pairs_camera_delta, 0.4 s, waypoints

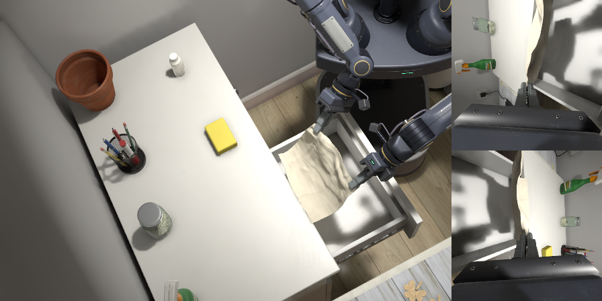R 269 -64 1762, -43 79 44, -70 2 -71, 2. L 354 92 1679, -60 59 55, 68 1 74, 2. Camera 2643, -14 -39 -91

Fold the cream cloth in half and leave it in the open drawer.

R: position x=+17 y=-10 z=-13 rotation rx=+1.1 ry=+1.8 rz=-0.9 grip=-2 | L: position x=+17 y=-9 z=-13 rotation rx=+1.9 ry=+3.6 rz=-1.7 grip=-2
